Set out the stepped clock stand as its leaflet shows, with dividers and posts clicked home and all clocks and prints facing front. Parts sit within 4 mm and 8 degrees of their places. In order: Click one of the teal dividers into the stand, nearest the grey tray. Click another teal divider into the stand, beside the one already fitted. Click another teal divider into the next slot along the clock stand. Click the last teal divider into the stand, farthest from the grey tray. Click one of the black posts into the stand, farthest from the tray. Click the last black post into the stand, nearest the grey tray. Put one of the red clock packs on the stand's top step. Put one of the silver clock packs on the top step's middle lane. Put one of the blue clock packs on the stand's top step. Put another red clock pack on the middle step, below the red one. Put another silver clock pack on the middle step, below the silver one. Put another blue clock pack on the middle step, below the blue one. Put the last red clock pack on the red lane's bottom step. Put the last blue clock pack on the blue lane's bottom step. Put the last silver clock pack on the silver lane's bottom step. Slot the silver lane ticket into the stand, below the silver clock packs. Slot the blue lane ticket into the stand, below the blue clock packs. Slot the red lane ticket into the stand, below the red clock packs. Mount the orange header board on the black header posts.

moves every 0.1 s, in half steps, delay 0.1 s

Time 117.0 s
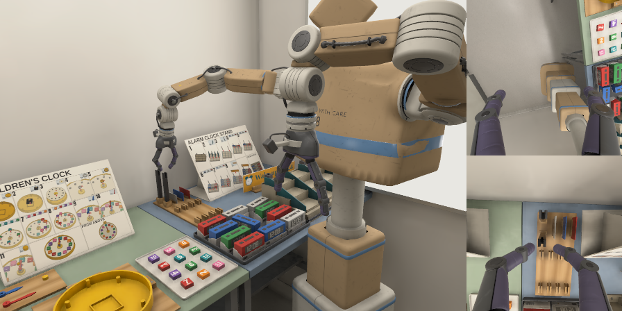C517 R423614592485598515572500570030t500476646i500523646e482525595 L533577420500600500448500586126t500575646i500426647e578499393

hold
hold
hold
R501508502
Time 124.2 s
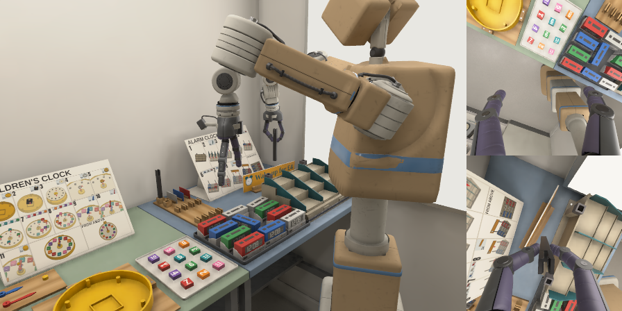C517 R548600641511598517588499453010t500487645i500514646e586515616 L495577467500600499532500595126t500575646i500426647e505499414

B499512446
B498510452
B498508462
B499507470
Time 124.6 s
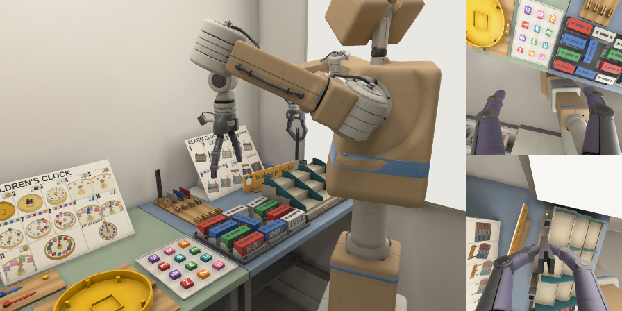C517 R573600642513598515580499440010t500487645i500514646e608515611 L493577478500600499546500589126t500575646i500426647e494499425

B500505478
B500503488
hold
hold
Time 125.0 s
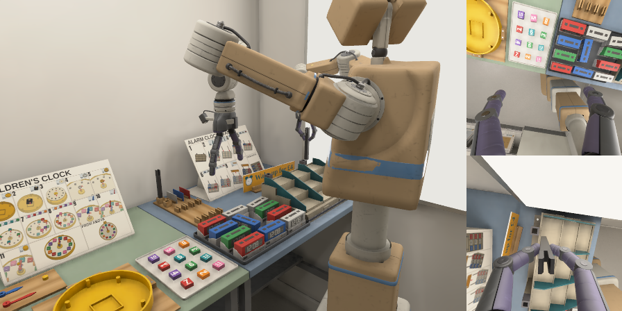C517 R581600641514598515576499436010t500487645i500514646e616515607 L492577483500600499551500586126t500575646i500426647e490499430

hold
R496492518500506500500
R491490539500514500500
R489496537500514500500
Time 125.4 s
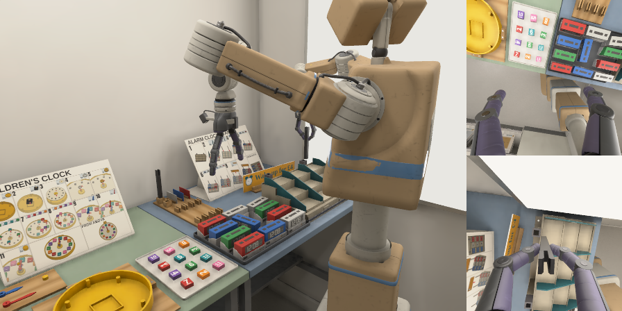C517 R581599644515598514574498433010t500487645i500514646e614515607 L493577482500600500551500586126t500575646i500426647e490499430

R492500527502510500500
R497500514
hold
hold
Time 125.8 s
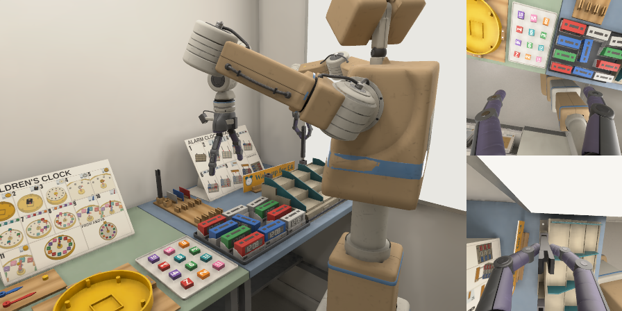C517 R579600650515598513570498429010t500487645i500514646e606517605 L492577482500600499551500586126t500575646i500426647e490499430

hold
hold
hold
hold
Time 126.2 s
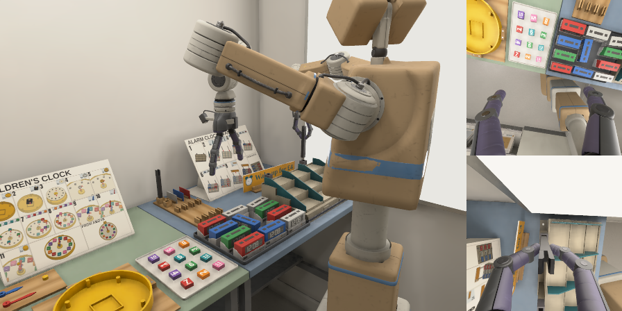C517 R579600650515598513570499429010t500487645i500514646e606517605 L492577482500600499551500586126t500575646i500426647e490499430

hold
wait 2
R505496495
R508496494
hold
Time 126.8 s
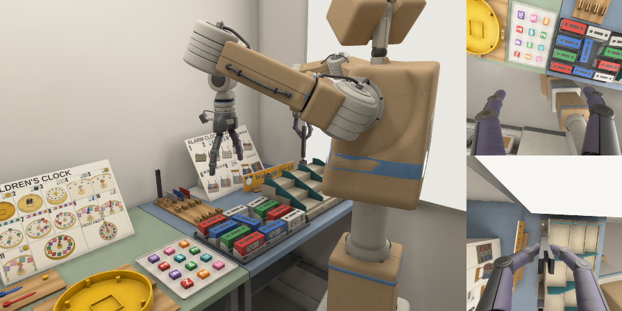C517 R580600650515598513570499429010t500487645i500514646e607517606 L492577482500600499551500586126t500575646i500426647e490499430

hold
hold
R501500494
R501504494500502500500
R501506494
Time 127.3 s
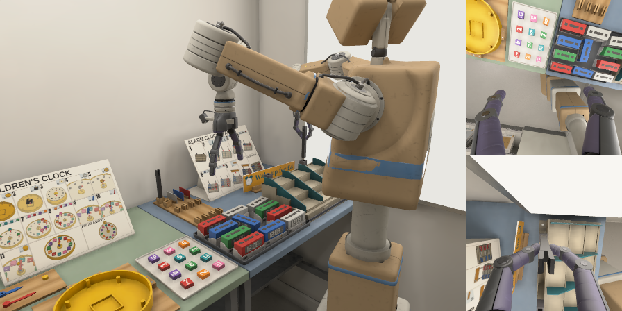C517 R580600650515598513570499429010t500487645i500514646e607517606 L492577482500600499551500586126t500575646i500426647e490499430

R499506494
R499506494498502500500
R500506492
R501506494
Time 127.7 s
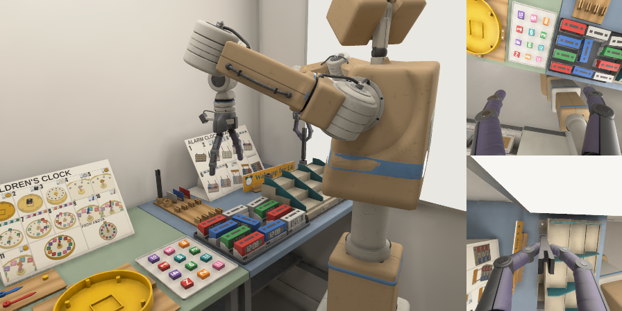C517 R579602649516598512569498428010t500487645i500514646e606519606 L493577482500600499551500586126t500575646i500426647e490499430

R503506495
R503506497
R501496494
R503496495
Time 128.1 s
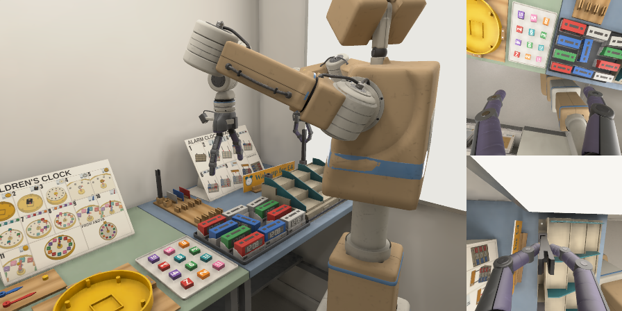C517 R579604649516598512569498428010t500487645i500513646e606519606 L493577482500600500551500586126t500575646i500426647e490499430

hold
R503496497
hold
hold
hold
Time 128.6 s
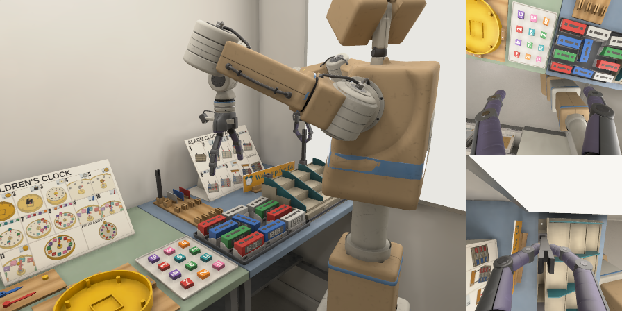C517 R580604649516598512569498428010t500487645i500513646e606519606 L493577482500600499551500586126t500575646i500426647e490499430

R501494496502500500500
R501492496
R501494496504500499500
R499496496504500499500
R499500496504498499500
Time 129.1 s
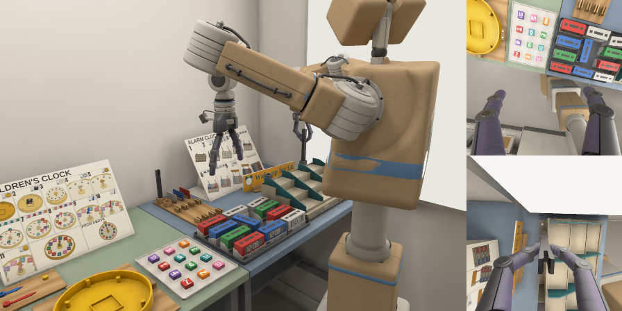C517 R579603649516598514569499427010t500487645i500513646e607519606 L493577482500600499551500586126t500575646i500426647e490499430

R501504496
R503508497
R503508497
R501506496
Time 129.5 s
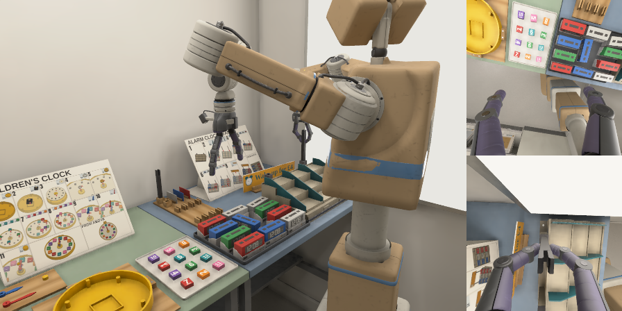C517 R579605650516597515569500428010t500487645i500513646e607519606 L492577482500600500551500586126t500575646i500426647e490499430

R501504494
R501502494
hold
hold
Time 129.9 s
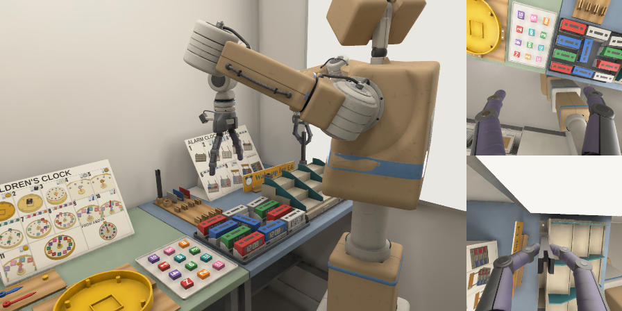C517 R579606650516597515569500428010t500487645i500513646e606520606 L493577482500600499551500586126t500575646i500426647e490499430

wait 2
R501496496
hold
R501496496
hold
R501496496
hold
R501500496t500526486i500462476
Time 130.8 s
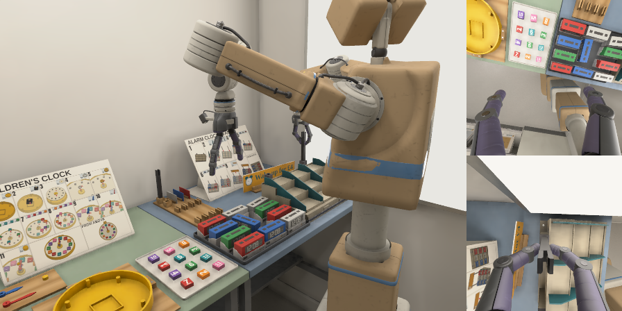C517 R579606650516597515569500428010t500487645i500513646e606520606 L493577482500600499551500586126t500575646i500426647e490499430

R501514496t500528483i500459472
R501522494i500458471
R501518494t500528483
R501510496
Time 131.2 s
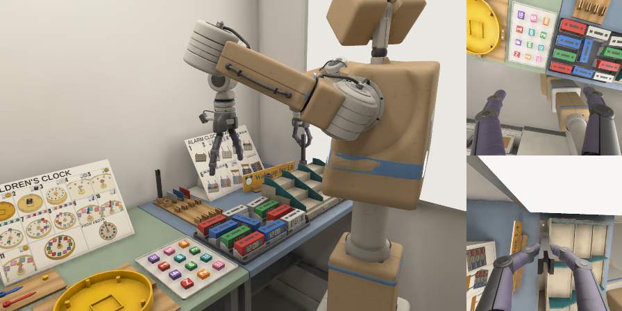C517 R579610650517597515569499428009t500488645i500513646e605522606 L492577482500600499551500586126t500575646i500426647e490499430

R501508496
R503510497
R503514497
R503516497
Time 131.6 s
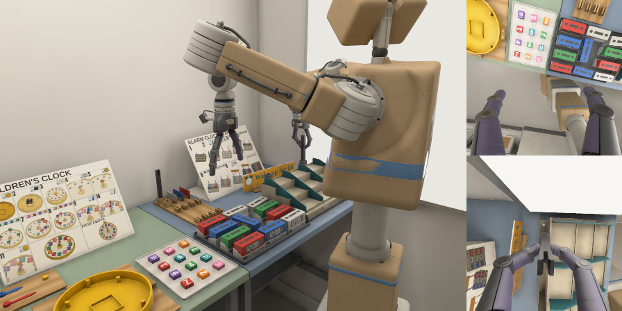C517 R579611649516597516569500428009t500488645i500513645e605524606 L493577482500600500551500586126t500575646i500426647e490499430

R502516499i500459473
hold
hold
R503508497
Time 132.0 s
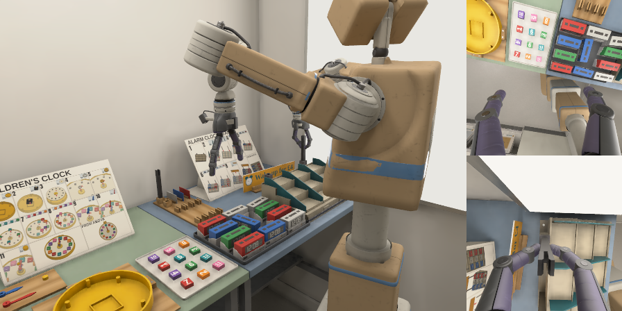C517 R579612649517597516569500428009t500488644i500514645e604524606 L492577482500600500551500586126t500575646i500426647e490499430

R503500497
R502494499
R503490497
R501490496
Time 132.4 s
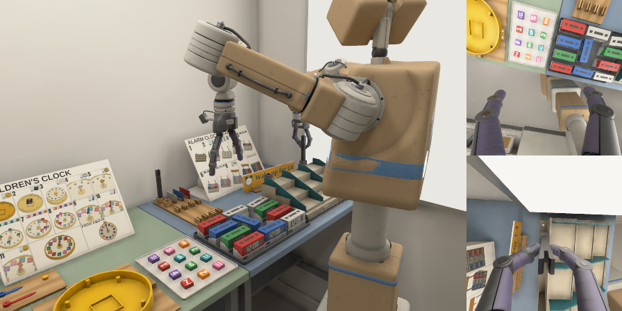C517 R579611650517597515569499428009t500488644i500514646e605523606 L492577483500600499551500586126t500575646i500426647e490499430

hold
hold
hold
R501492496t500522489i500467481
R501494496t500508497i500487495
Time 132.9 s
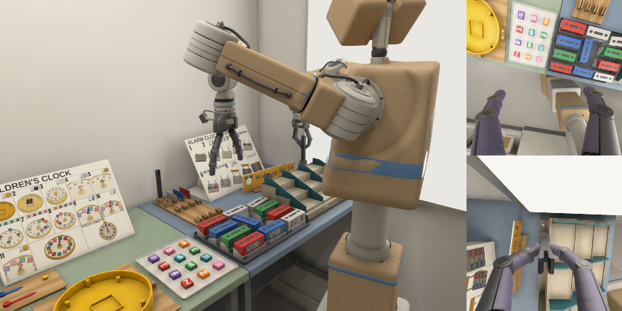C517 R579611650516597515569500428010t500488645i500514646e605523606 L493577482500600500551500586126t500575646i500426647e490499430

Rt500499500i500501500
Rt500497500i500503500
R501496496t500495500i500504500
Rt500491500i500507500
Ri500507500
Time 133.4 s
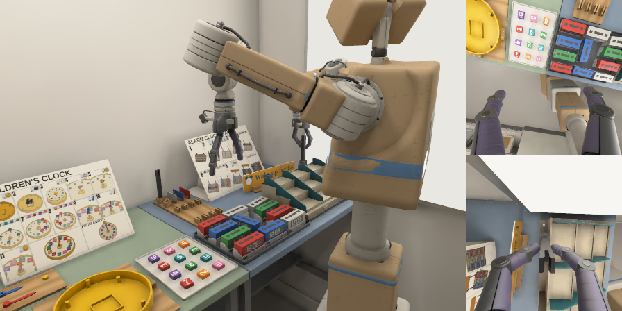C517 R579611650516597516569500428020t500482645i500519646e605523606 L492577482500600499551500586126t500575646i500426647e490499430

Ri500505500
Rt500498501i500502500
R503484495
R503470495i500499500
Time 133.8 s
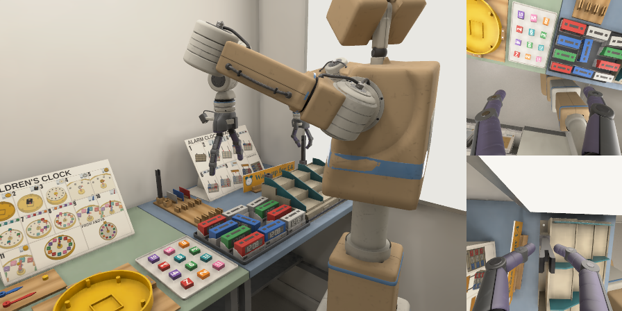C517 R579610650516597516569500428030t500477646i500524646e606522606 L493577482500600499551500586126t500575646i500426647e490499430

R501456496
R501444496
R501440496
R501440494
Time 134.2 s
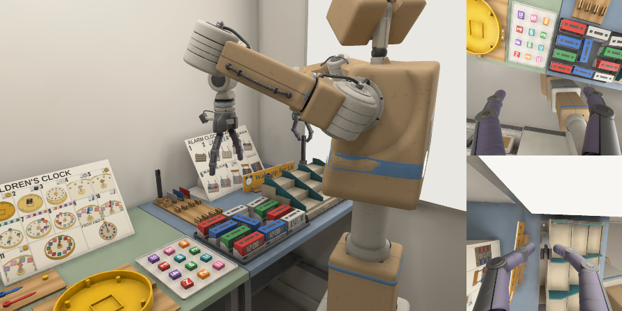C517 R579599650516597516570500428029t500477646i500523646e607517606 L492577482500600499551500586126t500575646i500426647e490499430

R501450496
R501462496
R503476497
hold
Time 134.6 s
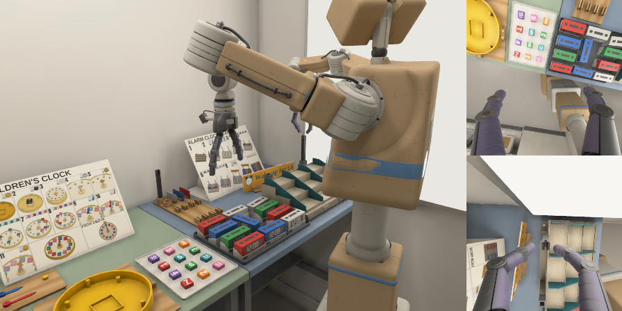C517 R578591650516597516569500428029t500477646i500523646e606513605 L492577482500600499551500586126t500575646i500426647e490499430

hold
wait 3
B500499503
B500498510
R501498494 B500496519
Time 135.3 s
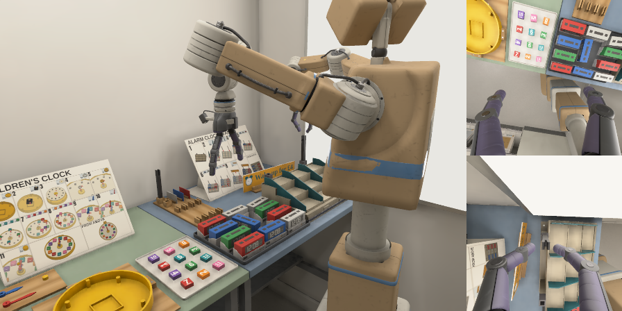C517 R578591650516597516570500428029t500477646i500523646e605513605 L493577482500600500551500586126t500575646i500426647e490499430

B500494527
B500492535
B501490543
B501488550
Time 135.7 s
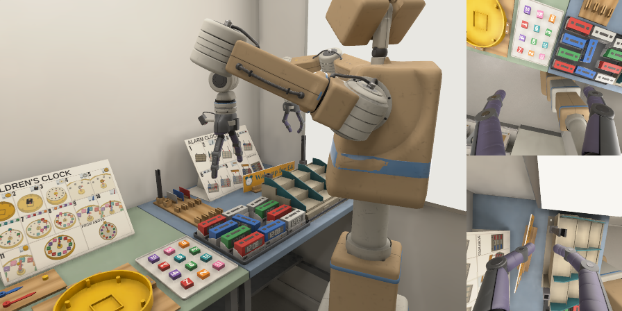C517 R566592650515597517575500434029t500477646i500523646e596513607 L493577476500600500544500590126t500575646i500426647e495499424

B501487556
B501485563
B501484567
B501483573
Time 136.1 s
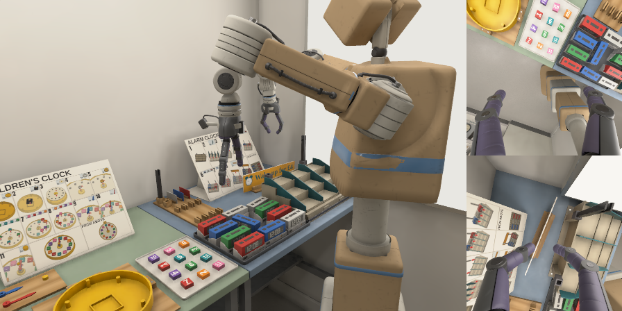C517 R539592648512597519585500447029t500477646i500523646e576513611 L497577465500600500528500596126t500575646i500426647e507499413

B501482576
B501481580
B501481582
B502481583
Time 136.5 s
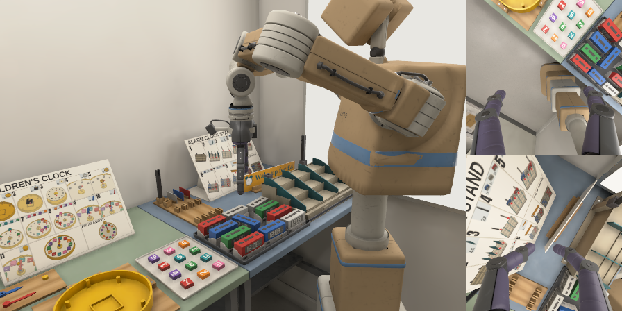C517 R499592636507597521596500471029t500477646i500523646e541513609 L506577448500600500503500600126t500575646i500426647e532499399

B502481581
B501481581
B501481579
B502482577
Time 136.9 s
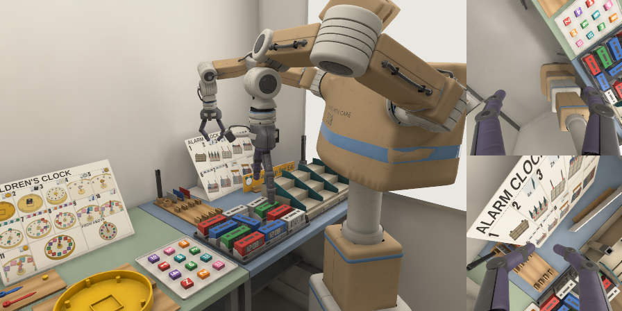C517 R465592615501597523600500496029t500477646i500523646e513513599 L518577434500600500478500598126t500575646i500426647e556499394

B502483574
B501484569
B501485565
B501486559
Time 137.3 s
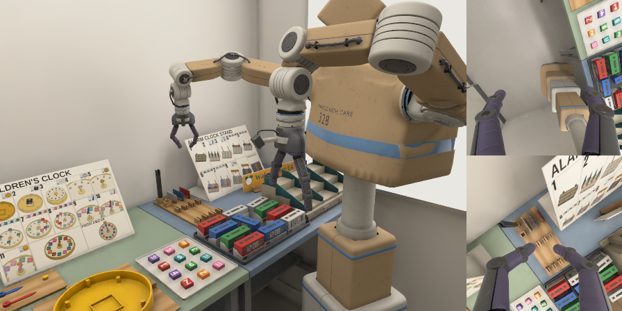C517 R443592593497597522599500515029t500477646i500523646e496513589 L530577426500600500459500591126t500575646i500426647e572499393

B500487553
B500489546
B501491538
B501493530
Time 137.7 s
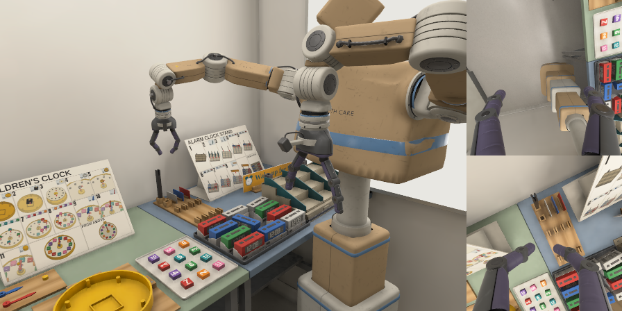C517 R428592572493597522595500531029t500477646i500523646e481513577 L541577422500600500445500584126t500575646i500426647e587499396

B500495521
B500497513
hold
hold
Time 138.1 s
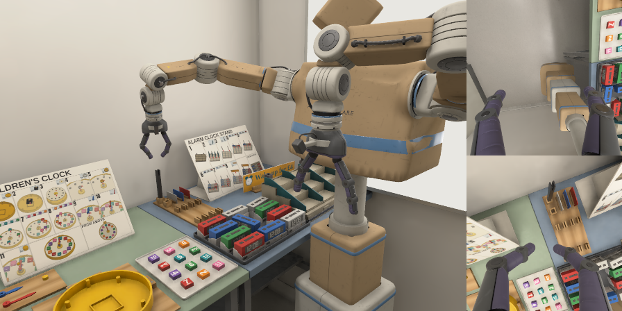C517 R423592562492597521593500537029t500477646i500523646e475513571 L546577420500600500439500580126t500575646i500426647e594499398

R505498503
R501506518502496502500
R497518537502490502500
R493530558505484503500
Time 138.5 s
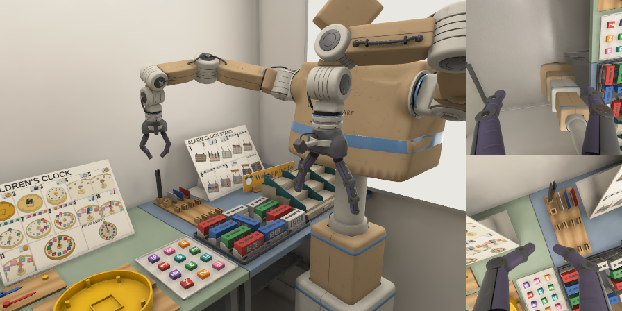C517 R422592564491597522592500539029t500477646i500523646e475513572 L546577420500600500439500580126t500575646i500426647e594499398

R489538574505480503500
R488540579505478503500
R486540579507478505500
R486540579507478507500
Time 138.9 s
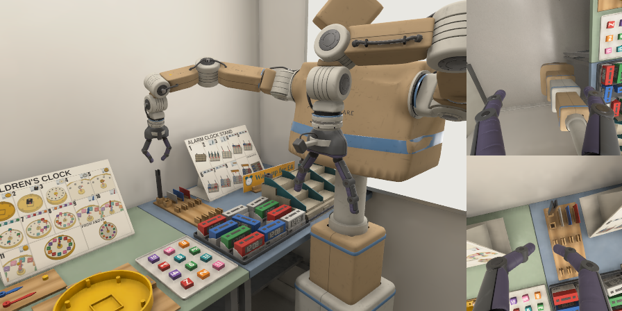C517 R419601579487596523586500551029t500477646i500523646e476518582 L546577420500600500439500580126t500575646i500426647e594499398

R485540575505478505500e508536539
R488534565505482505500e507538531
R490528556505484505500e506534523
R492520544503488506500e507526521
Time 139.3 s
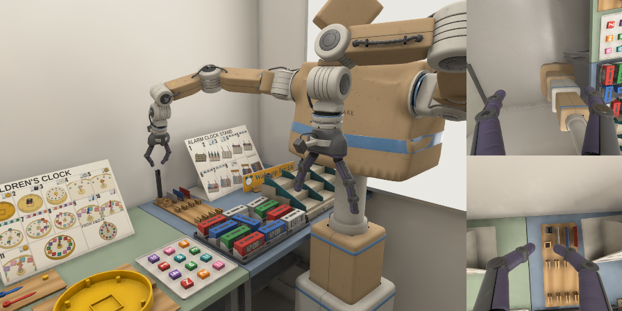C517 R414611596479595525576500565029t500477646i500523646e478526592 L546577420500600500439500580126t500575646i500426647e594499397

R494512529501492504500e504522512 Le496504503
R500504514500496502500
hold
hold
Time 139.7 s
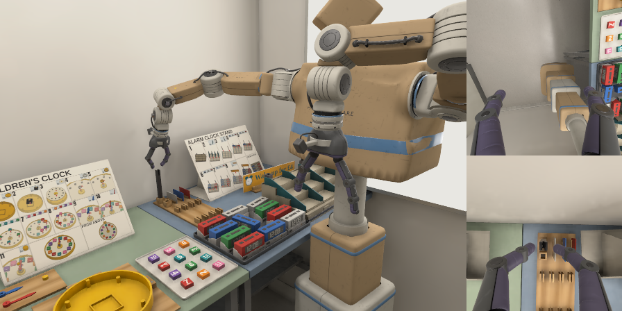C517 R413614602477594524573500569029t500477646i500523646e479529594 L546577420500600500439500580126t500575646i500426647e594500398

hold
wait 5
R504496497
hold
R504496497
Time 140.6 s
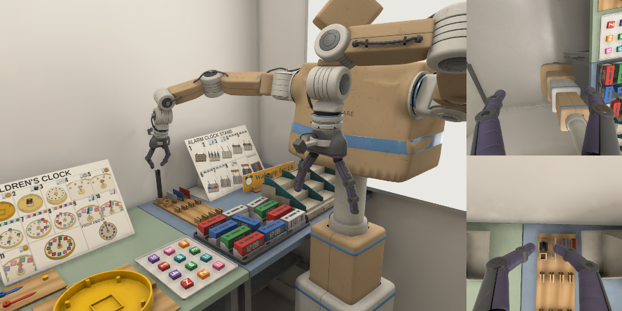C517 R413614602476594524573500569029t500477646i500523646e479529594 L546577420501600500439500580126t500575646i500426647e594500398

hold
hold
R504512501502496500500
R502532502
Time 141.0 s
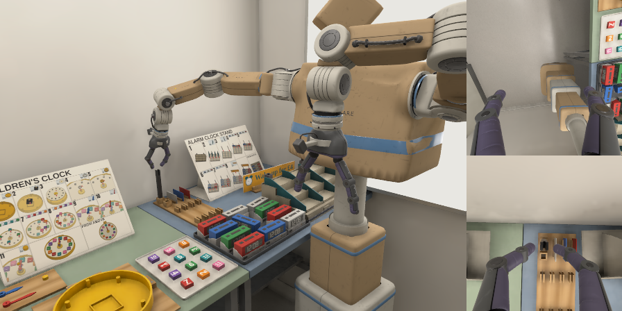C517 R413614601476594524573500569029t500477646i500523646e479529594 L546577420500600500439500580126t500575646i500426647e594500398

R502540500
R504540499
R504540499
R504540499
